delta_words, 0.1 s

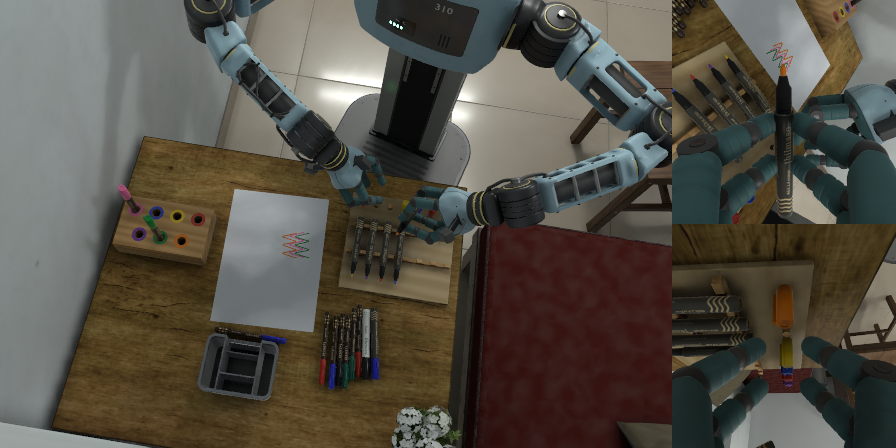R 124 1150 545, 58 81 -11, 19 0 98, 25, tips 18 -21 130, 19 21 131, -19 21 131, -19 -21 131. L 190 1069 453, -72 67 16, -45 -64 63, 6, tips 19 11 130, 19 -12 130, -19 -11 130, -19 12 130. Base. Camera 1235, 4 93 38, 100 -4 0

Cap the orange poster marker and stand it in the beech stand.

R down 17 close 1t500499499i500500500m500500500r500499501 L right 0 close 6t500465476i500548445m500548442r500452447
